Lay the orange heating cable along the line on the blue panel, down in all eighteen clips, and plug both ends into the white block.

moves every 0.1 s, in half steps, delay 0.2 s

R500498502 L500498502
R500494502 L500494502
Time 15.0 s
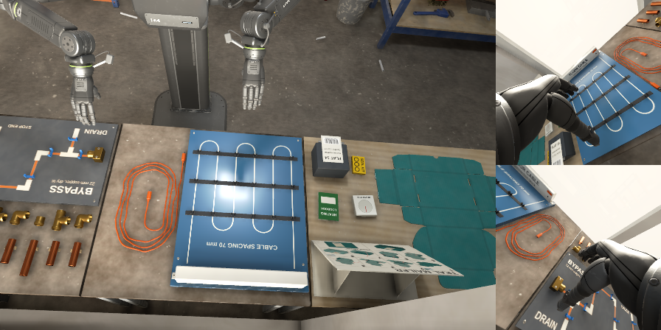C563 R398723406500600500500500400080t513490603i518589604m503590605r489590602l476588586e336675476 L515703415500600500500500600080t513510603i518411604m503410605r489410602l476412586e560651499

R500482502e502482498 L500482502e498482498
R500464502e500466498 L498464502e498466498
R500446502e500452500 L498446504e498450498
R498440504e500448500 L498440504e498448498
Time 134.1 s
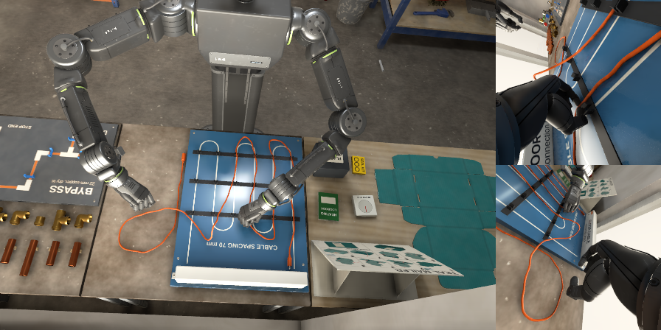C563 R438743336492597477594500466012t514522591i515557591m505536563r492534555l482533550e393678418 L523778334503592460600500509000t515470590i516456592m506464558r492467553l483467547e596713400

Lt500494498i499506497m500500498r500500498
L502492502t500493497i500507496m500500498r499500498l500499498
L500478502
L506470501498504500500t500494497i501506496m500499498r500499498
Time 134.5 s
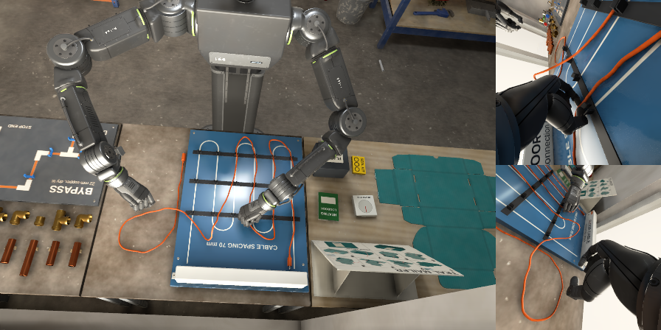C563 R438743336492597477594500466012t514522591i515557591m505536563r492534555l482533550e393678418 L523778334503592460600500509000t515470590i516456592m506464556r492467550l483467545e596713400

L514474502496512501500t500495498i501505497m500499499r500499499l500499499
L520484501496518501500m500499500l500499500
L520494501496518501500r500498500
L516504500496514501500m500500501
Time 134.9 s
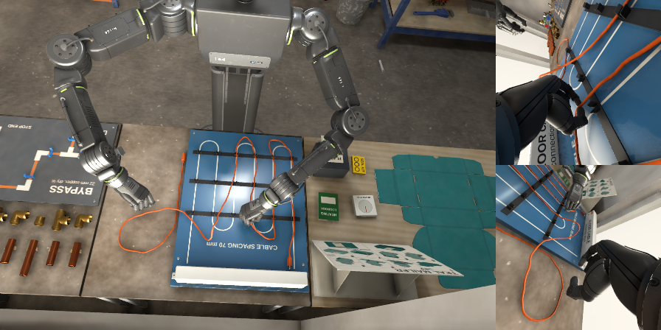C563 R438743336492597477594500466012t514522591i515557591m505536563r492534555l482533550e393678418 L524774334502591459600500506000t515470591i517456592m506463553r492466548l482466544e598712400

L510514501
L502520502
L500520502
L498518502
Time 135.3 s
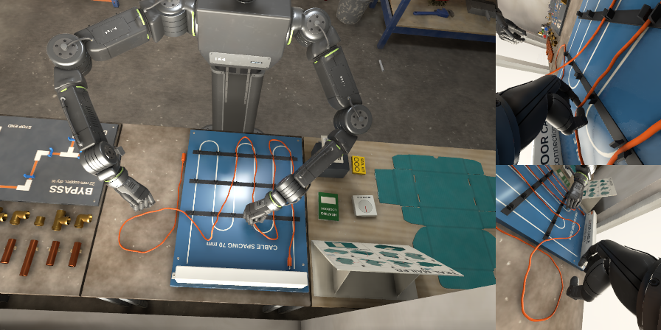C563 R438743336492597477594500466012t514522591i515557591m505536563r492534555l482533550e393678418 L527775334498590457600500497000t515470591i516456592m506463554r492464548l482465544e600711401

L497514504
L491508505
L489504508
L489504508t500494498i501506497
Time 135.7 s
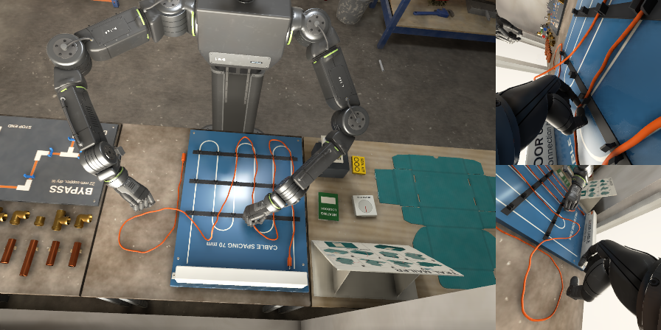C563 R438743336492597477594500466012t514522591i515557591m505536563r492534555l482533550e393678418 L527778334498590457600501497000t515470590i516456592m506463554r492464548l482465544e598713401

Lt500493497i501507496m500500499
L495504505t500492497r499500499l500500499
Li502508495
Lt501491496i502509495
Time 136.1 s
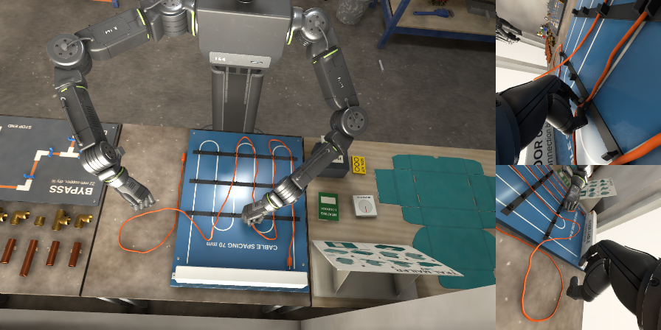C563 R439743336492597477594500466012t514522591i515557591m505536563r492534555l482533550e393678417 L525778334498590457600501497000t515470590i516456592m506463554r492464548l482465544e598713401

Lt501490496
Lt500492497i501507496
Lt500498499i500499498m500500504r500500502l500500502
Lt499506500i499490500r500501504l501502506
Lt499508501i498487500m500501507r500502507l500501504
Lt499510501i498486501
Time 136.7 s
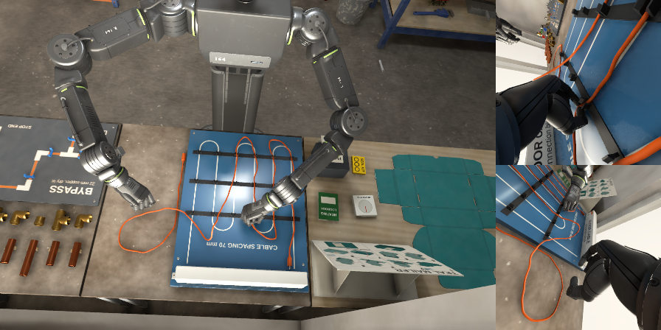C563 R439743336492597477594500466012t514522591i515557591m505536563r492534555l482533550e393678417 L525778335498590457600501497000t515470590i516456592m506463554r491464548l482465543e597713401

Lt500508501i499488501m500500504r500501504l500500501
L502502502t500506501i499491501m499500503l500500501
hold
L502500502t500499500i500502500m500500501l501501502
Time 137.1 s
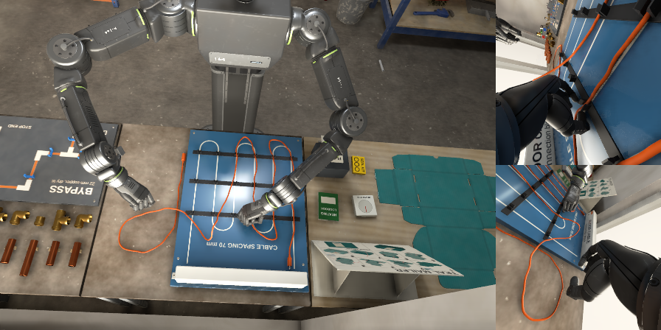C563 R438743336492597477594500466012t514522591i515557591m505536563r492534555l482533550e393678418 L524779335498590457600501497012t514478590i514443591m506464561r491466554l481466548e597713401

L502498502t501494499i501507499m500500498r500499498l501500500
L502484502t501491497i501511497r500500497l501499498
L502460502t501492498m500500497l501500498
L492430499502496500500t501494499i501505499m500500497r500500498l501500498
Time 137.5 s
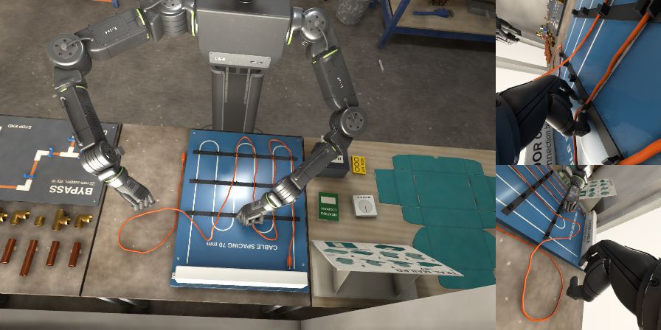C563 R438743336492597477594500466012t514522591i515557591m505536563r492534555l482533550e393678418 L525779335498590457600501497013t514479590i514442591m505464562r491466555l482467549e597713401

L473406495504490499500t500506502i499494503m500500502r500500502l500500501e503458475
L448400491506482499500m500500502r500500502l500500501
L423406484508472501500t499507502i499494502
L400428477510464501500m500500502r500500502l500500501
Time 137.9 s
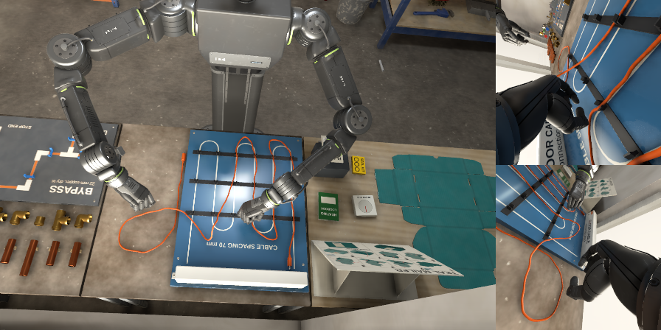C563 R438743336492597477594500466012t514522591i515557591m505536563r492534555l482533550e393678418 L523769334499591458600500499002t515472589i515449589m505464559r491466553l482467547e599709399

L383458471512458502500l500500501
L373480470512454502500l500500501
L369488471513452504500l500500501
L376482474511454505500
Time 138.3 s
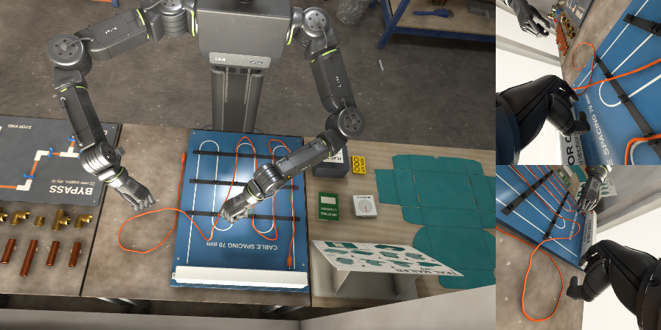C563 R438743336492597477594500466012t514522591i515557591m505536563r492534555l482533550e393678418 L508756330507593464598500519012t514478591i514443591m505464562r491467555l482467549e588705391

L392472476509460505500
L413468483507468505500
L436470486504476503500
L459480493503484504500
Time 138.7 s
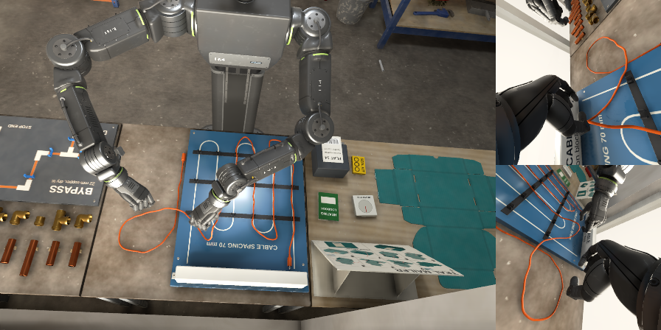C563 R438743336492597477594500466012t514522591i515557591m505536563r492534555l482533550e393678418 L486753325513596475589500545012t514478591i514443591m505464563r491466556l482467549e564705387

L481490496
hold
L500498502
hold
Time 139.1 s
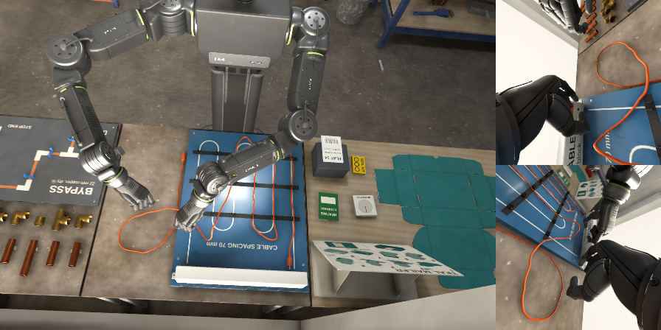C563 R438743336492597477594500466012t514522591i515557591m505536563r492534555l482533550e393678418 L477749323514597479584500555012t514478591i514443591m505464563r491466556l482467549e553703386

hold
R487510496494498503500 L502510500496498497500
R472524486489498506500 L501520496491496493500
R452544476481498507500 L503536492487492490500e480498503
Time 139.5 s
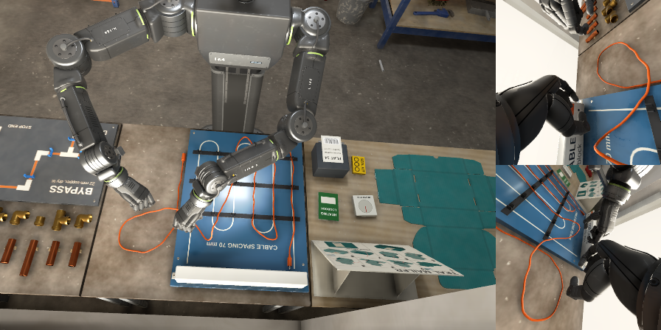C563 R438743336492597477594500466012t514522591i515557591m505536563r492534555l482533550e393678418 L477749323514597478584500555012t514478591i514443591m505464563r491466556l482467549e553703386

R441556469477498509500 L503546490482492488500e476496503
R435570466475498509500 L503552492482492488500e471502506
R437576466475498509500 L503556494482492488500
R443580467477500509500 L508556497482494488500
